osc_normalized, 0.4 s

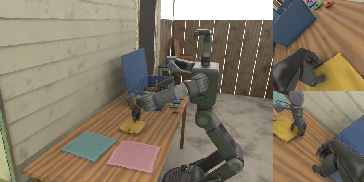R 311 -67 998, 0 -1 -100, 100 2 0, 29, tips 15 25 124, 21 69 125, 4 69 125, -13 70 122, -28 72 109. L 477 90 816, 1 13 -99, 5 99 13, 36, tips 15 -21 124, 21 -72 125, 4 -73 125, -13 -73 122, -28 -75 110. Base. Camera -62 1545 1572, 33 -89 -31, -94 -35 1

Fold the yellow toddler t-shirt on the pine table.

[0.000, 0.000, 0.000, 0.000, 0.000, 0.000, 0.39, 0.000, 0.000, 0.000, 0.000, 0.000, 0.000, 0.000, 0.000, 0.000, 0.000, 0.000, 0.000, 0.000, 0.000, 0.000, 0.004, 0.001, -0.086, 0.000, 0.000, 0.000, 0.25, 0.000, 0.000, 0.000, 0.000, 0.000, 0.000, 0.000, 0.000, 0.000, 0.000, 0.000, 0.000, 0.000, 0.000, 0.000, 0.000, 0.000, 0.000]
